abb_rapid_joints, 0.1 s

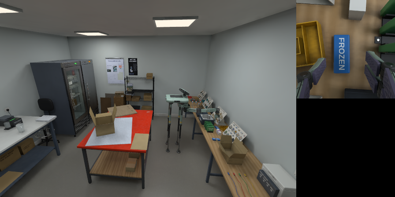R joints 65 108 -92 77 -91 95 99, 763 -334 934, 1 -33 -95, -100 -4 0, 70. Torso joints 618. Base. Camera -387 -2792 2255, -8 94 -33, 100 8 0
MoveAbsJ [65.1,107.9,-92.5,77.3,-90.8,94.9,98.7], vmax, fine, tool0;
g_MoveTo 70.4;
Set_torso [618.0];
Set_base [0.0,0.0,0.0];

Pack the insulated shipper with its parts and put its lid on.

MoveAbsJ [64.4,104.6,-93.5,73.3,-91.1,92.3,95.3], vmax, fine, tool0;
Set_base [0.0,-0.1,0.0];
